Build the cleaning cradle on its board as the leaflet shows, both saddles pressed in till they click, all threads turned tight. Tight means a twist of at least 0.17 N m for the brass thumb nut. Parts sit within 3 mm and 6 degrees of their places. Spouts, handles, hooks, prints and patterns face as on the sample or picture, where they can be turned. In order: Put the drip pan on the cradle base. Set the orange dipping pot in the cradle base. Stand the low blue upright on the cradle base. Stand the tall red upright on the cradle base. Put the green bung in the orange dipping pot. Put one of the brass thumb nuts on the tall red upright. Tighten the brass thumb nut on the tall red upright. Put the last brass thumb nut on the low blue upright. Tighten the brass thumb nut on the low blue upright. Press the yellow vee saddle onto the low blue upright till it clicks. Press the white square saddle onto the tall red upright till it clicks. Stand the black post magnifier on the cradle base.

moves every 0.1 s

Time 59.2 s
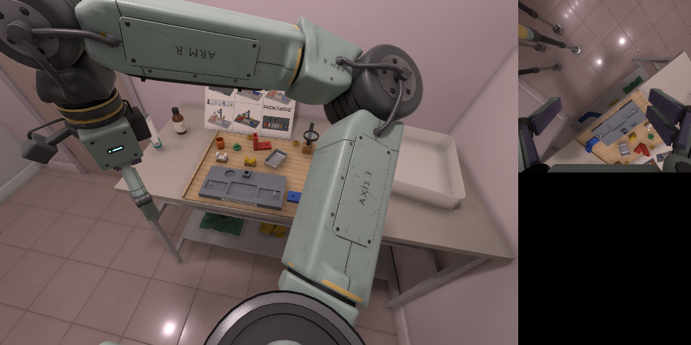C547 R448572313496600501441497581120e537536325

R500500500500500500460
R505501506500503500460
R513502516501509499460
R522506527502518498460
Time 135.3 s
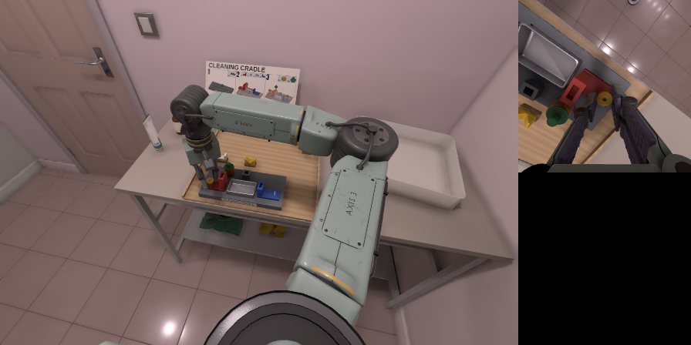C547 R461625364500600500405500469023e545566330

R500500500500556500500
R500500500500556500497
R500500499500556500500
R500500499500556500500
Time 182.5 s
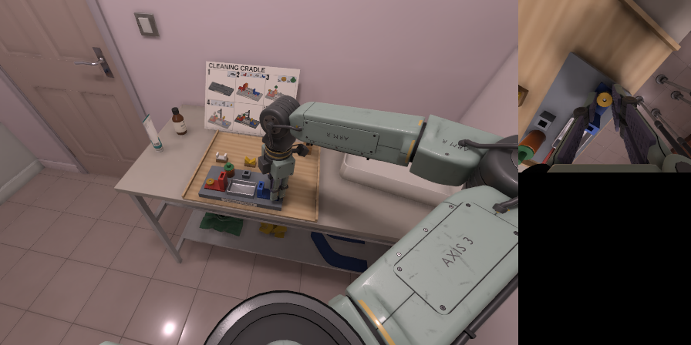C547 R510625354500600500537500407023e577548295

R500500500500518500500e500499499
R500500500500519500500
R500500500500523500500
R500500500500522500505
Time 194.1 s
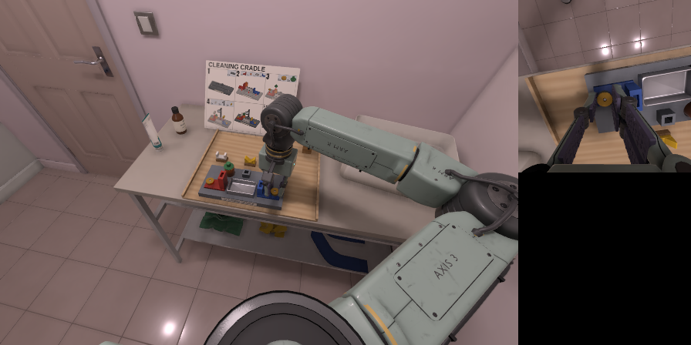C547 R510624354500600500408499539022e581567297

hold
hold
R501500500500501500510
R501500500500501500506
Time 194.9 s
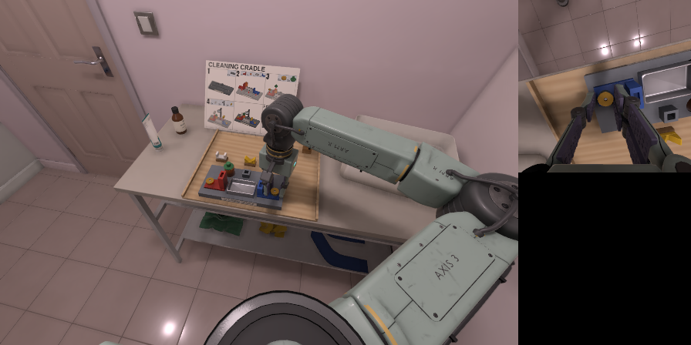C547 R510624354499600500410499543028e581566296

R500477502
R503469513500499500500
R506467527500497500500
R503473540500495499500
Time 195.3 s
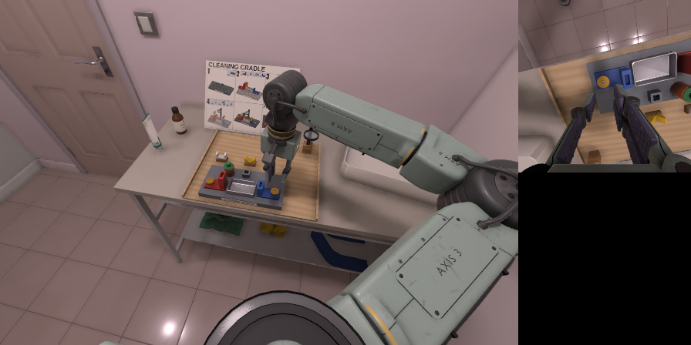C547 R512612359499600500409499541028e579560299

R497484546500495499529
R488493548500494500500
R480501547500494500500
R471510541501494499500
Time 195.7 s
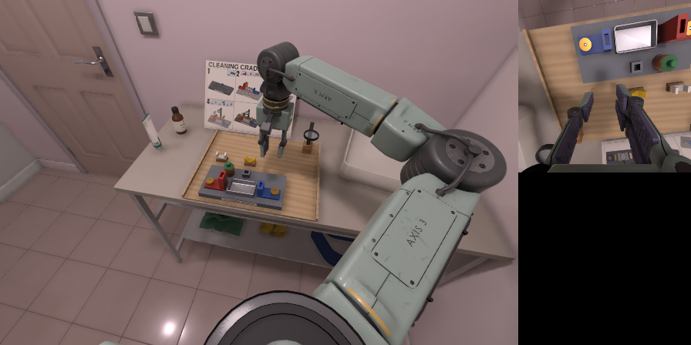C547 R507607379500600499406500533039e567558313

R466518533501494499500
R466525524501494500500
R472529515501494500500
R482526508501495500500
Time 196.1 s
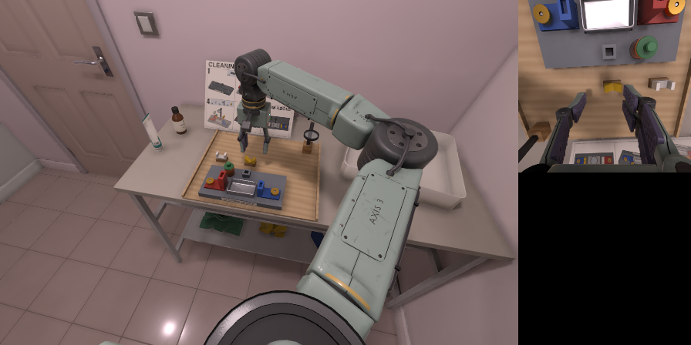C547 R495615389500600499403500526057e555563324

R492519503501496500500
R498510501
hold
hold
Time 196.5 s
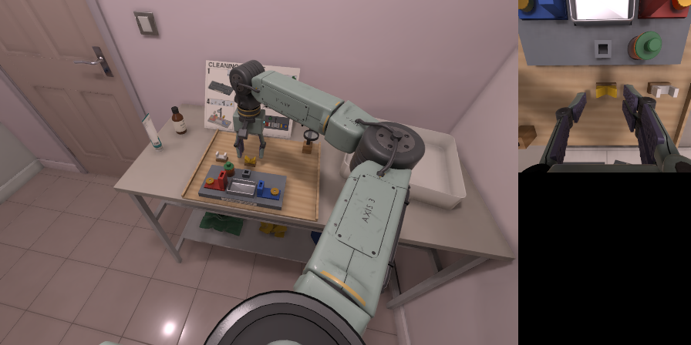C547 R492622391501600500402501522057e553565325

hold
R499508499500499501500
R498515499
R498516499
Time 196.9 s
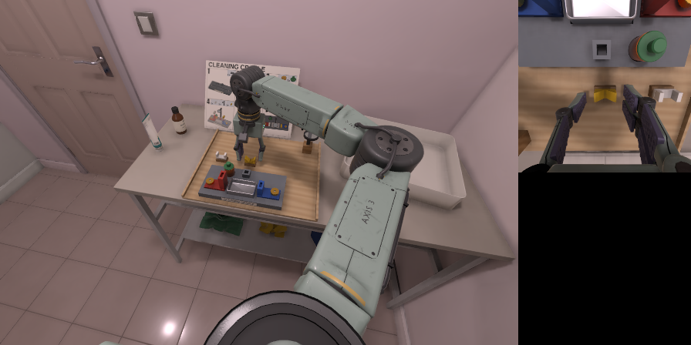C547 R491626390500600500402500521057e554567325

R499511499500500500470
R500506500
R500504500
hold
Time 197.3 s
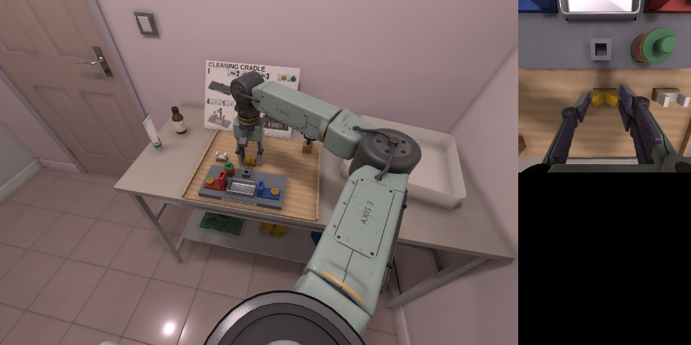C547 R491628390500600500402500521046e554569325

hold
hold
hold
hold
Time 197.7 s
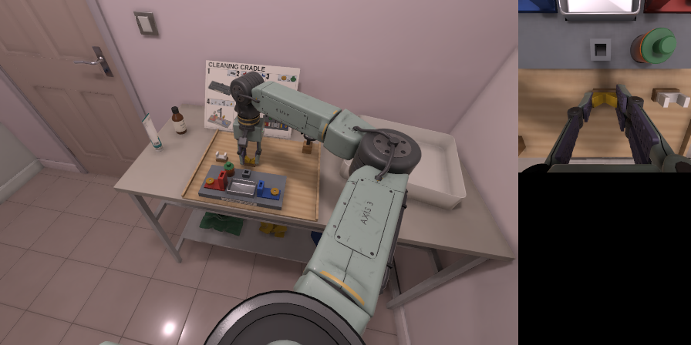C547 R491628390500600500402500521035e554569325

hold
R500495500500500500490
R500490499
R502484493500505500500
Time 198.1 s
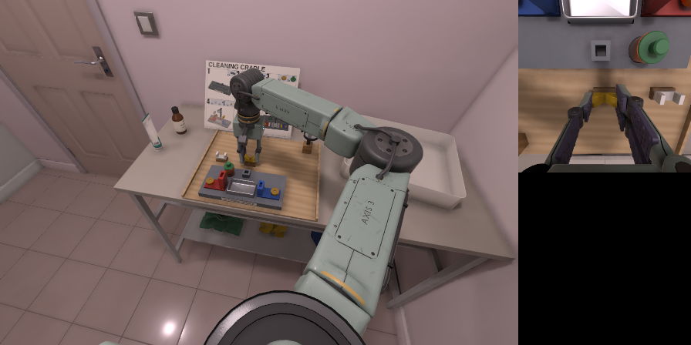C547 R491626390499600500402499521034e554568325

R504481487500512500500
R506481481500523500500
R506483476499533500500e514491488
R506486475499539500500e515493487
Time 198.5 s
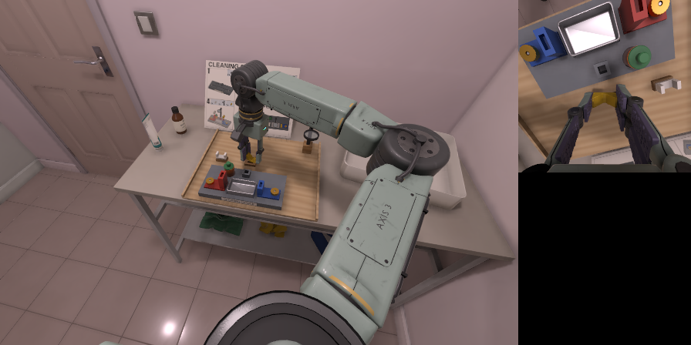C547 R494618381500600501417499556034e559563320

R507488474499543500500
R507489473499544500500
R507491472499545500500
R507492472499544500500
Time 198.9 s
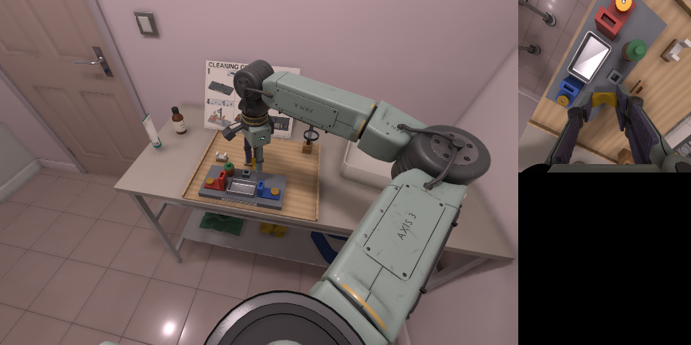C547 R497614369500600500469500595034e566559313

R507493473499542500500
R506494472499536500500
R506496473500529500500
R505502480500517500500
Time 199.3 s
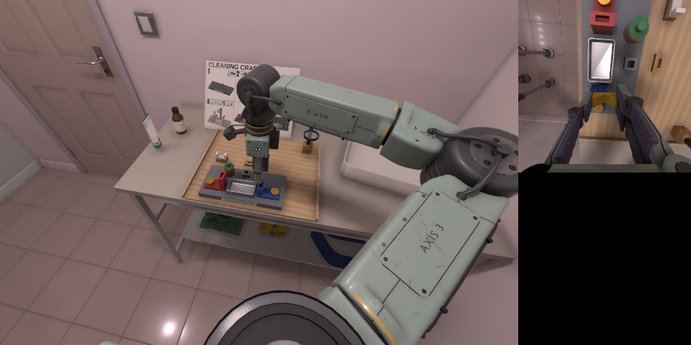C547 R499611359500600501513499599034e572554305

R503507489499508500500
R501506495
hold
hold
hold
